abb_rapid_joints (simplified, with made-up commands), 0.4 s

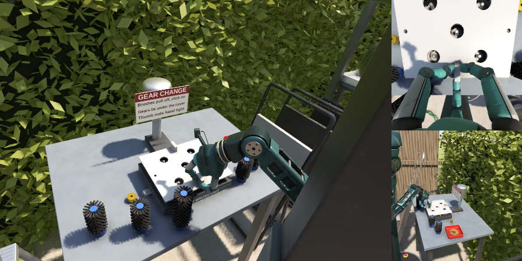R joints -85 -14 137 8 -71 148, 121 319 89, 23 28 -93, 38 -91 -18, 18, tips 0 -12 151, 12 7 152, -23 14 150. Torso joints 702. Base. Camera -390 206 624, 79 22 -57, 33 -94 10
MoveAbsJ [-85.4,-13.8,137.2,8.3,-70.8,148.3], v10, fine, tool0;
g_MoveTo 18.4;
Set_thumb [0.0,-11.6,151.2];
Set_index [12.1,7.0,151.7];
Set_middle [-23.4,13.5,150.3];
Set_torso [702.2];
Set_base [0.0,0.0,0.0];

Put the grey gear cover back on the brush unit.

MoveAbsJ [-85.4,-15.1,134.1,8.6,-66.4,147.5], v50, fine, tool0;
g_MoveTo 21.8;
Set_thumb [1.0,18.4,129.3];
Set_index [-22.9,-18.0,114.7];
Set_middle [8.6,-5.5,130.3];
Set_base [-0.1,0.0,0.0];
